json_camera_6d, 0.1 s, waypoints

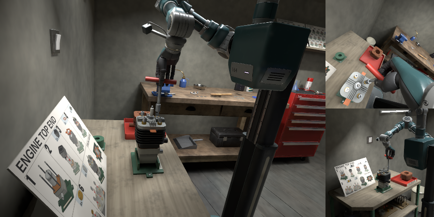R -9 -99 715, -14 97 21, -22 -24 95, 4, tips 16 36 124, 21 56 125, 4 55 125, -13 50 121, -27 52 109. Base. Camera 1265, 12 -95 -30
{"arm": {"position": [-0.009, -0.099, 0.715], "rotation": [-0.965, -0.086, -0.247, -0.221, -0.236, 0.946], "gripper": 0.004, "thumb": [0.016, 0.036, 0.124], "index": [0.021, 0.056, 0.125], "middle": [0.004, 0.055, 0.125], "ring": [-0.013, 0.050, 0.121], "little": [-0.027, 0.052, 0.109]}, "base": [0.000, 0.000, 0.000]}

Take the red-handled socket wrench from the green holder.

{"arm": {"position": [-0.010, -0.100, 0.715], "rotation": [-0.967, -0.088, -0.240, -0.214, -0.237, 0.948], "gripper": 0.000, "thumb": [0.016, 0.048, 0.121], "index": [0.020, 0.050, 0.123], "middle": [0.004, 0.053, 0.124], "ring": [-0.012, 0.049, 0.121], "little": [-0.028, 0.053, 0.110]}, "base": [0.000, 0.000, 0.000]}
